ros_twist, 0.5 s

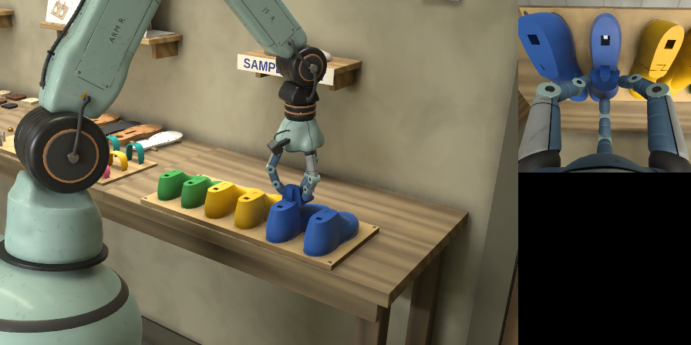R 386 -174 95, 6 -1 -100, 49 87 2, 39, tips 0 -30 146, 26 15 146, -19 11 144. Base. Camera -596 -747 552, 77 53 -35, 57 -82 3

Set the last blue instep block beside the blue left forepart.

twist: {linear: {x: 0.001, y: 0.000, z: -0.051}, angular: {x: 0.02, y: 0.01, z: 0.00}}
gripper: {position: 0.024}
thumb: {thumb_x: 0.000, thumb_y: 0.000, thumb_z: 0.000}
index: {index_x: 0.000, index_y: 0.000, index_z: 0.000}
middle: {middle_x: 0.000, middle_y: 0.000, middle_z: 0.000}
cmd_vel: {linear: {x: 0.000, y: 0.000}, angular: {z: 0.000}}
